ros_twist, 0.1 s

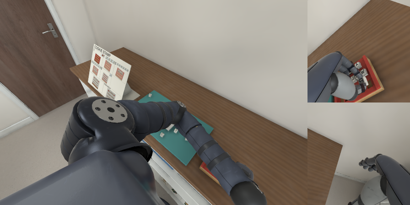R 486 -198 471, 0 0 -100, 100 0 0, 96, tips 15 -12 123, 21 106 124, 4 106 125, -13 107 122, -28 104 102. L 422 2 72, 4 1 -100, -96 -28 -4, 2, tips 16 -34 124, 16 -58 125, 7 -45 63, -10 -43 56, -22 -42 51. Base. Head 59 47. Camera 91 68 652, 35 58 -73, 85 -52 0

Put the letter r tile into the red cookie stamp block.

right_twist: {linear: {x: 0.000, y: 0.000, z: 0.000}, angular: {x: 0.00, y: 0.00, z: 0.00}}
right_gripper: {position: 0.096}
right_thumb: {thumb_x: 0.000, thumb_y: 0.000, thumb_z: 0.000}
right_index: {index_x: 0.000, index_y: 0.000, index_z: 0.000}
right_middle: {middle_x: 0.000, middle_y: 0.000, middle_z: 0.000}
right_ring: {ring_x: 0.000, ring_y: 0.000, ring_z: 0.000}
right_little: {little_x: 0.000, little_y: 0.000, little_z: 0.000}
left_twist: {linear: {x: -0.002, y: -0.005, z: -0.021}, angular: {x: 0.00, y: 0.00, z: 0.00}}
left_gripper: {position: 0.000}
left_thumb: {thumb_x: 0.000, thumb_y: 0.000, thumb_z: 0.000}
left_index: {index_x: 0.000, index_y: 0.000, index_z: 0.000}
left_middle: {middle_x: 0.000, middle_y: 0.000, middle_z: 0.000}
left_ring: {ring_x: 0.000, ring_y: 0.000, ring_z: 0.000}
left_little: {little_x: 0.000, little_y: 0.000, little_z: 0.000}
cmd_vel: {linear: {x: 0.000, y: 0.000}, angular: {z: 0.00}}
head: {pan: 0.00, tilt: 0.00}
